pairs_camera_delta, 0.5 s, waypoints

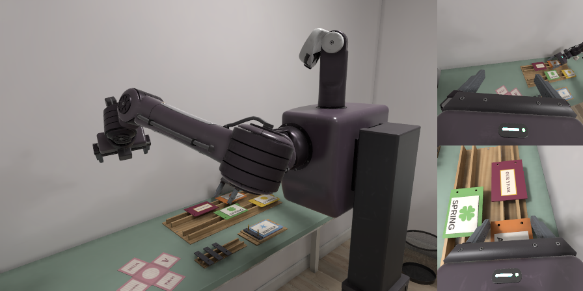R 20 253 1468, -49 84 -22, -63 -17 76, 90. L -266 23 856, -25 35 90, 93 -19 33, 110. Base. Camera 648, -3 -97 -25

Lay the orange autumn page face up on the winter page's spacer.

R: position x=+18 y=-20 z=-52 rotation rx=+1.3 ry=+0.3 rz=-1.0 grip=-4 | L: position x=+0 y=+0 z=+0 rotation rx=+0.0 ry=+0.0 rz=+0.0 | base forward=+0 left=+0 turn_left=+0.0
